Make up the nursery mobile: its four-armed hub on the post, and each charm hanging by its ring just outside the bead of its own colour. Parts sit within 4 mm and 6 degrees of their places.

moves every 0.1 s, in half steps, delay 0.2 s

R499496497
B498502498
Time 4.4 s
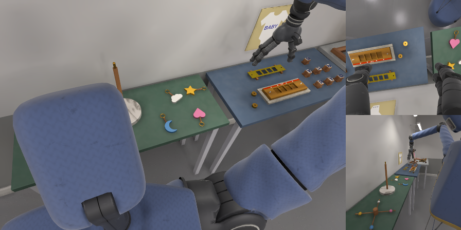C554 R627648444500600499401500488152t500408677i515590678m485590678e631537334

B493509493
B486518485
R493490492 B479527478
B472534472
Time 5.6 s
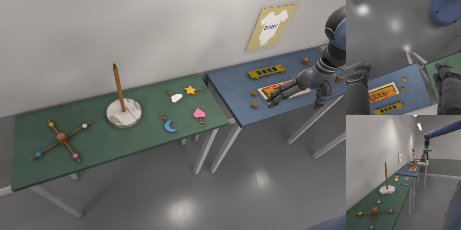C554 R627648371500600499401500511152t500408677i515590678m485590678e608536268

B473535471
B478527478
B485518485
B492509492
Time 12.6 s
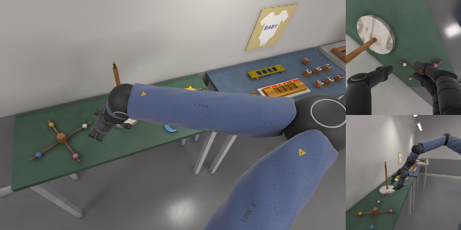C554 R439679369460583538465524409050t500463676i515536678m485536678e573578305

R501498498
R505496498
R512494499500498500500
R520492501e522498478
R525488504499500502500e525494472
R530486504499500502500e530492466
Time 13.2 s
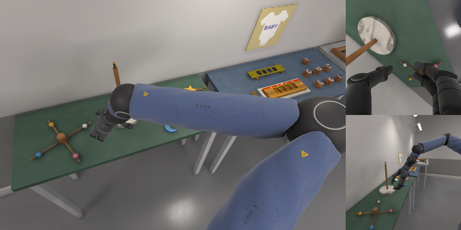C554 R441679369459583538466524409050t500463676i515536678m485536678e575578304

R535486502501498503500e534492459
R540484500500498504500e538492452
R545480500500498504500e540490446
R547478501502498505500e542492443
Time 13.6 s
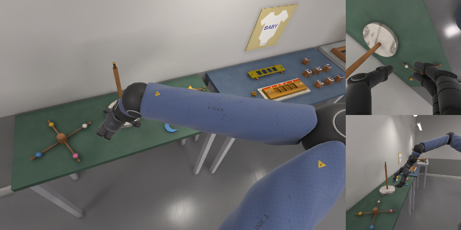C554 R448677370458583537466524409050t500463676i515536678m485536678e580575296

R549476500501496507500e545492437
R553474497503496508500e546494431
R554470495504496509500e546498427
R555466494504496511500e547502423
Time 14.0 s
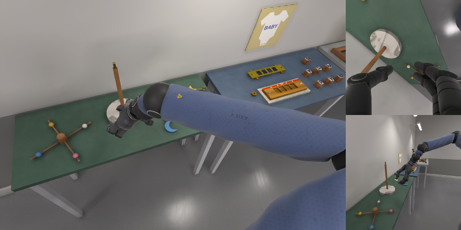C554 R458672370453580537467523408050t500463676i515536678m485536678e588572284

R555464492505496512500e547506419
R556464490507494513500e547508414
R555464487507494513500e542510416
R554460487509494513500e539516417
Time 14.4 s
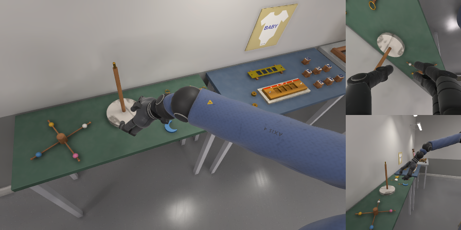C554 R471666368446575538468523408050t500463676i515536678m485536678e597571267

R550458485511492514500e541522413
R549458482513492515500e538528414
R548460479514492516500e536532415
R545460478514492516500e532532418
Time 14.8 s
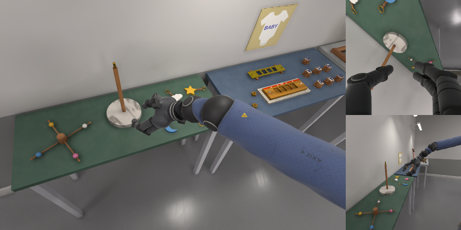C554 R483657366437566540470526408050t500463676i515536678m485536678e606574249

R541460476514492516500e530540421
R538462477515492514500e528544427
R537464476517492515500e524544429
R532464476517492515500e522546433
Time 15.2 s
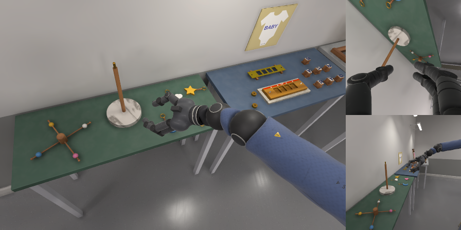C554 R493648361427553543471533410050t500463676i515536678m485536678e612580231

R529466474517492515500e520548438
R526470475516494513500e514546445
R524472479516494513500e514546449
R520474479516494513500e511544456
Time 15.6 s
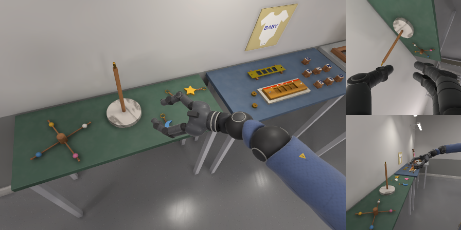C554 R500641356419539544472541413050t500463676i515536678m485536678e616589217

R517478479515494510500e509538460
R514480480513496509500e506536465
R513482484512496508500
R509486487510496507500
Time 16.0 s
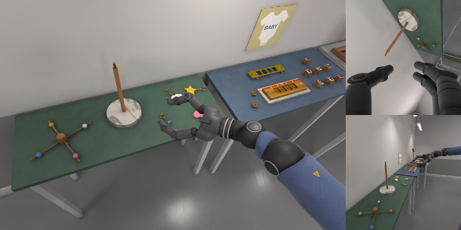C554 R505635351415527545472549418050t500463676i515536678m485536678e618597207

R506490487506496505500
R504490491505498503500
R501492494504500502500
hold
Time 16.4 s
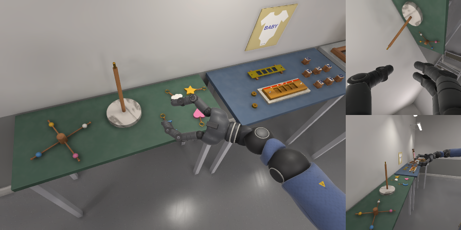C554 R508632348412519544472554420050t500463676i515536678m485536678e619602202

hold
R498496499
hold
hold
R496496498
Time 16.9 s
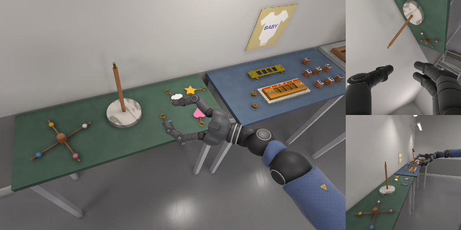C554 R508632348412518544471554421050t500463676i515536678m485536678e620604201

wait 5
R498498499
R501498498
R503498499500502500500e500502491
R504498500e502508492
R504498500499502502500e502512492
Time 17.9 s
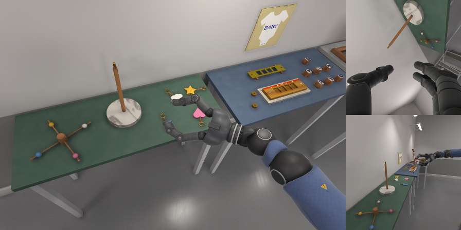C554 R509631348412518544471554421050t500463676i515536678m485536678e620604201

R507502499497502501500e502510487
R507500499497504501500e501512485
R507498499
R507500499499504502500
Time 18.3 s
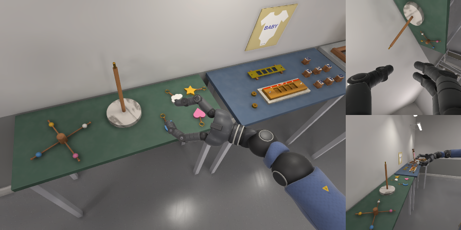C554 R511632348413517546469554421050t500463676i515536678m485536678e620605200

R512502499497504501500
R512502499497504501500
R513502500497506501500
R513502500497506501500e501522485
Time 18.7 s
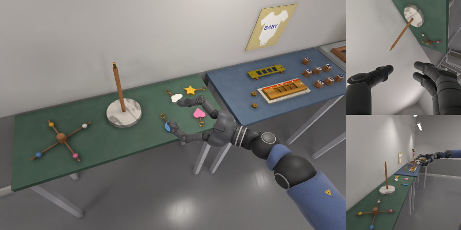C554 R513633348414517548466552421050t500463676i515536678m485536678e620607198

R513502500496506503500e500520487
R513504500496506503500e500522487
R513506500496506503500e502528483
R513506500496506503500e502530483
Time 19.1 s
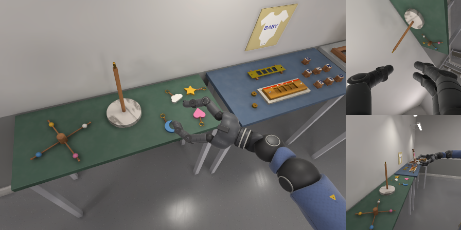C554 R517633348416517551462549422050t500463676i515536678m485536678e620610195

R515506501496506503500e501528480
R515506501496506504500e499528484
R515502501496506504500e501536485
R513506500494506504500e502538483
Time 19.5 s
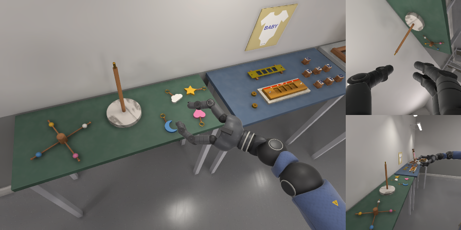C554 R520636349418516554458546422050t500463676i515536678m485536678e620615192

R513510500494506504500e499538484
R513508502496506504500e500540487
R512508504496506504500
R510512503495506506500
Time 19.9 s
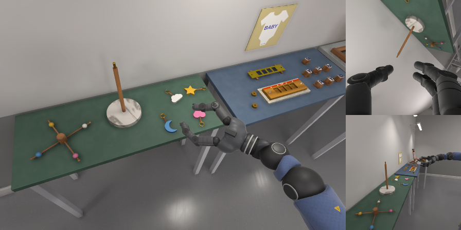C554 R524638349420516557453541422050t500463676i515536678m485536678e620621190

R509512504493506505500
R507512504493506505500
R504512504495506506500
R504512506495506506500e496570498
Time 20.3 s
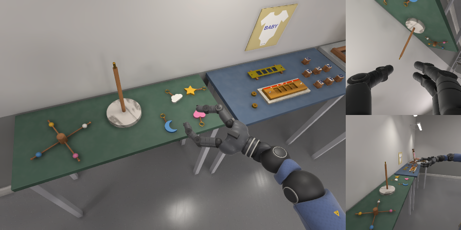C554 R527640350422515560447536423050t500463676i515536678m485536678e620626188

R501512507493504505500e496578503
R497512510492504507500e496582504
R494518513491504509500e495576511
R492518512492504507500e495560511
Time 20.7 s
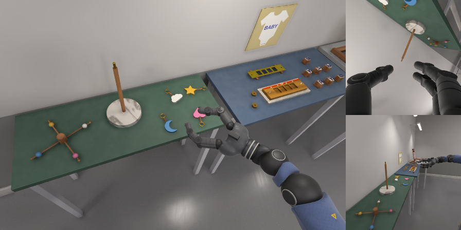C554 R529643351423514563443531424050t500463676i515536678m485536678e620633187

R492514512493502505500e496544513
R487514512493502505500
R485516513492502507500
R480514513492502507500
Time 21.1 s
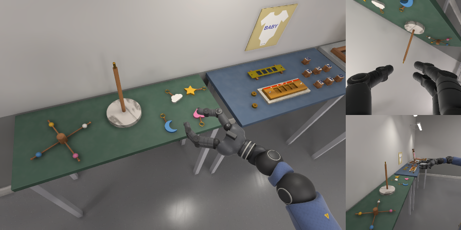C554 R528647354424513563440523423050t500463676i515536678m485536678e619647190

R478514513492500507500
R475512514493500505500
R472514515493498505500
R468512515493498505500e494532530
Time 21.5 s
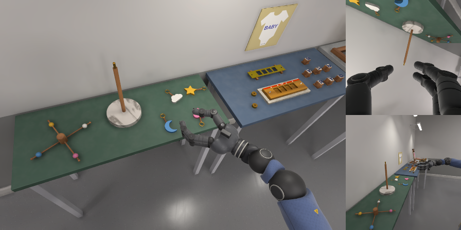C554 R524651357424512563438515423050t500463676i515536678m485536678e617656195

R463512515491498504500e496526531
R460510513491496504500e494528535
R459510515491496504500e492530538
R455508518492496503500e492530538
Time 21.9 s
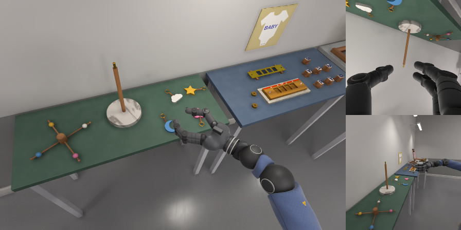C554 R518655361422513562439507421050t500463676i515536678m485536678e616665203

R452506516492496503500e491524545
R448506514492494503500e490522547
R445504515493494501500e491518549
R445504515493494501500e488516555
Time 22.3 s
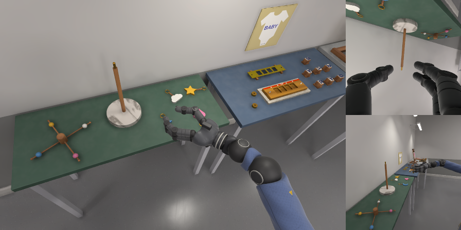C554 R509657365420514558441500419050t500463676i515536678m485536678e614671213

R442502513493492501500e488516555
R440502513494492499500e488512556
R437500513492492498500e487510558
R437500511492492498500e486506560
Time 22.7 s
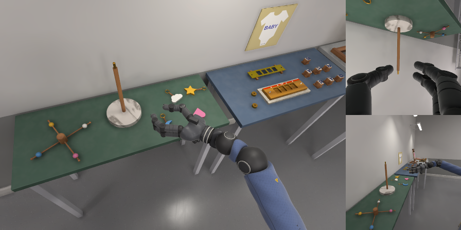C554 R497659368417516553446495416050t500463676i515536678m485536678e612676226

R437500511493492496500e487502558
R436500508494492495500e486498560
R435496505494492495500e485494562
R433498505493492492500e485492562
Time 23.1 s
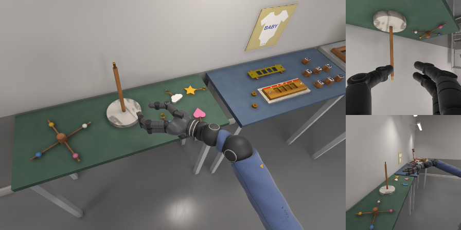C554 R483660371414520547451491413050t500463676i515536678m485536678e608677240

R434498503493492492500e484486564
R435498501495490493500e483484561
R437498500496490491500e483482561
R437498500496492491500e480478562
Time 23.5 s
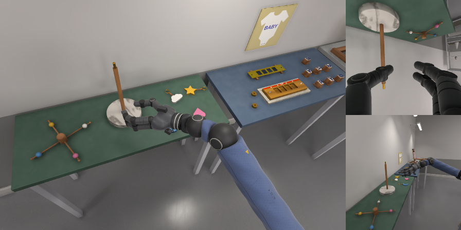C554 R469660372412526540456489411050t500463676i515536678m485536678e605676255

R438500498495492488500e481476560
R439498496496492487500e478474563
R440498495496492487500e479470559
R443500494497492487500e482464554
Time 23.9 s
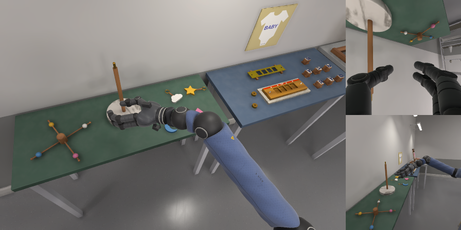C554 R456661373412533533461488409050t500463676i515536678m485536678e600671269

R445500493497492487500e480464553
R450500493496494485500e478464554
R453502492496494485500e476460553
R453504492498494486500e479458547
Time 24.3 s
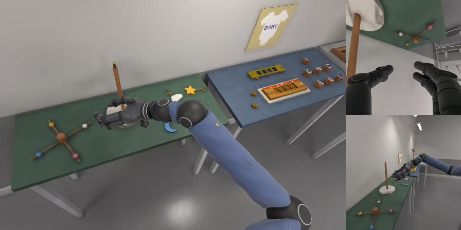C554 R444662372413542527466489407050t500463676i515536678m485536678e595664282

R457504492499494484500e480456544
R462502492499494484500e479456543
R463504493499496484500e477456542
R464504491500496482500e474452543
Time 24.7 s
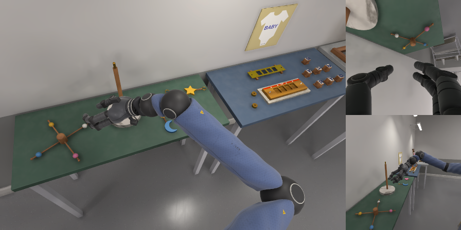C554 R434663370417552522469491405050t500463676i515536678m485536678e590655294

R469504491500496482500e477452538
R472504493502496483500e476454535
R476506495502498483500e474454534
R476506495502498483500e476454530
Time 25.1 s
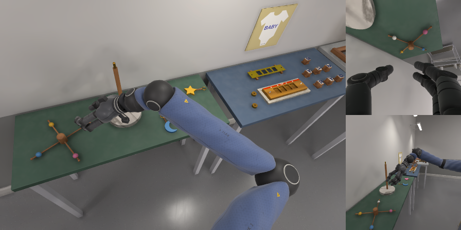C554 R427665369423561520471494404050t500463676i515536678m485536678e584644304

R479506494501498485500e478450527
R483506494501498485500e479452523
R487504496502498483500e478454527
R487504496504498484500
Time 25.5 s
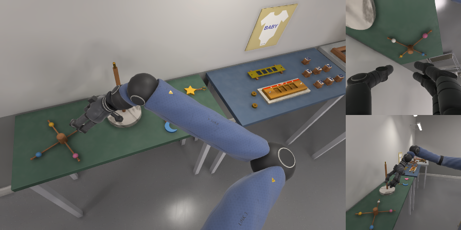C554 R423667368431570519473499404050t500463676i515536678m485536678e578634311

R487506498504500484500e479456521
R490504497504500484500e478448518
R492502498503500486500e477452515
R496502498503500486500e480458513
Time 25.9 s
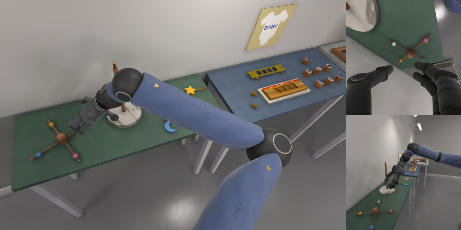C554 R421669368439577520474504404050t500463676i515536678m485536678e573624316

R498504499503500486500
R497500501503500486500e478464513
R497502501503500486500
R498500499504500488500e483464507
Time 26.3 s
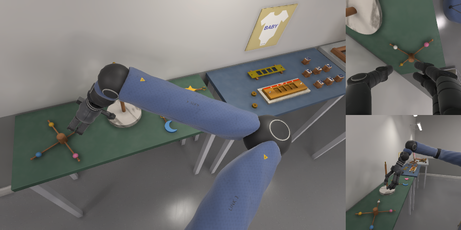C554 R421670368447582521474509404050t500463676i515536678m485536678e568614320

R500500500504502488500
R502500501504502488500e484466505
R499500502503500490500
R501498503503500490500
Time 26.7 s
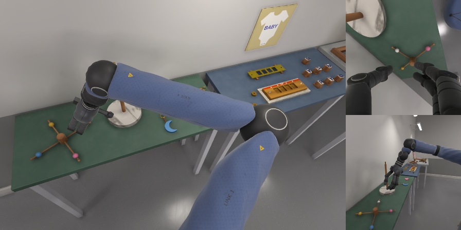C554 R421671368455586523475513404050t500463676i515536678m485536678e563606322

R502500501503502490500e487474504
R502498501504502491500
R502498501504500493500
R502498501502500492500e493482501
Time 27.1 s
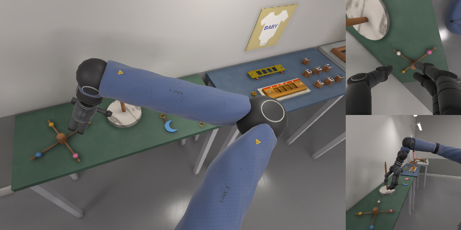C554 R422672369462589525475517405050t500463676i515536678m485536678e559600324

R502498501e489478499
R500496500503500495500e493488501
R500498500503500495500e495494502
R500498500e498494499
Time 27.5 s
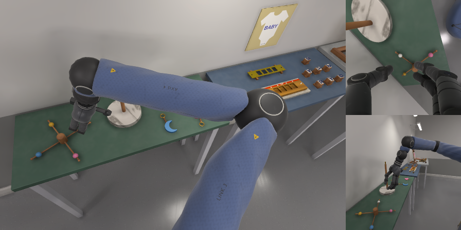C554 R423672370466590527476519405050t500463676i515536678m485536678e557595324

R500498500501502498500
R498496499501502498500
hold
hold
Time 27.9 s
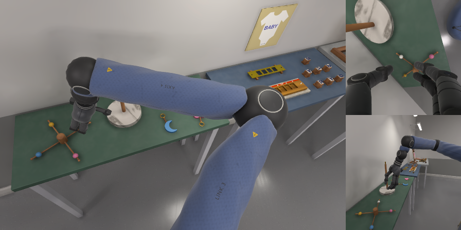C554 R424672370469591528476521405050t500463676i515536678m485536678e556593324

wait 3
R498500499
hold
hold
R497498496
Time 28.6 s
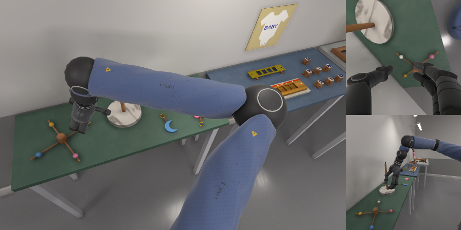C554 R424672370469591529476522405050t500463676i515536678m485536678e555592325

hold
R496498498
R484502496498498495500e481480506
R467508495494496490500e454448513
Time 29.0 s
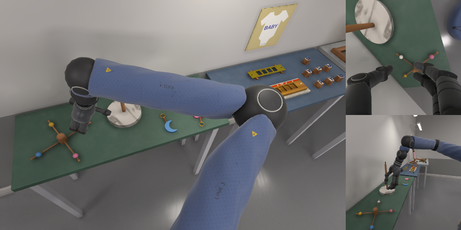C554 R424672370469591529476522405050t500463676i515536678m485536678e555592325

R441518493490492484500e415450531
R421532492487490478500e378470551
R413542495483488476500e358486556
R411544498483488476500
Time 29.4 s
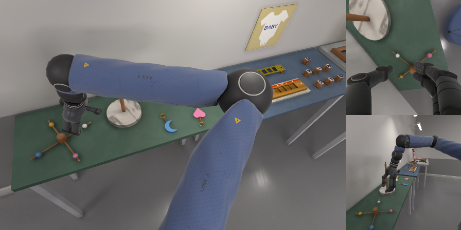C554 R415675369476595522482518403050t500463676i515536678m485536678e544584329

R413544499483488476500e351490539
R418542499482488478500e344466521
R428536502485490481500e357452505
R452526503493494487500e401464497
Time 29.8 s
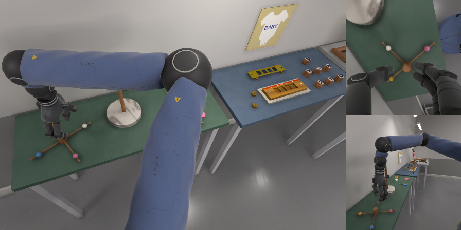C554 R397686369492599507493506400050t500463676i515536678m485536678e512581340

R477518502496496494500e447484498
R493508501
hold
hold
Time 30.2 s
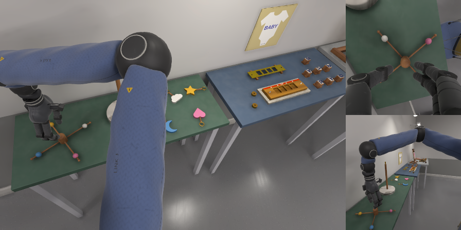C554 R389692370501600500498500400050t500463676i515536678m485536678e489573340

hold
R501510494
R504522493
R504536493
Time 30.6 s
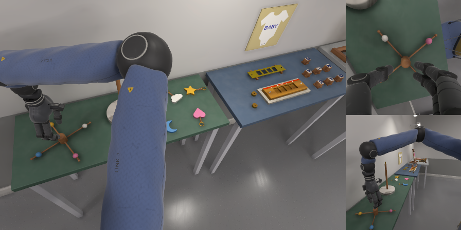C554 R389692370500600500498500400050t500463676i515536678m485536678e488573340

R503544495
R502542496
R499532497
R498520499
